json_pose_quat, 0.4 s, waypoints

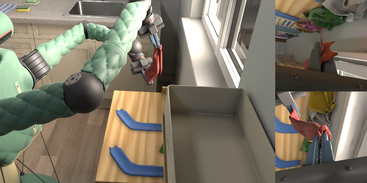R 651 373 407, 33 24 -92, 73 56 40, 4. L 628 389 194, 61 -58 -53, 74 67 12, 4. Camera 897 -750 933, -23 79 -56, 96 29 3
{"right": {"position": [0.651, 0.373, 0.407], "rotation": [0.096, 0.435, 0.877, 0.182], "gripper": 0.004}, "left": {"position": [0.628, 0.389, 0.194], "rotation": [0.461, 0.379, 0.788, -0.149], "gripper": 0.004}}

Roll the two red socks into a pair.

{"right": {"position": [0.660, 0.397, 0.403], "rotation": [0.085, 0.417, 0.891, 0.158], "gripper": 0.002}, "left": {"position": [0.631, 0.384, 0.202], "rotation": [0.527, 0.433, 0.730, -0.048], "gripper": 0.000}}
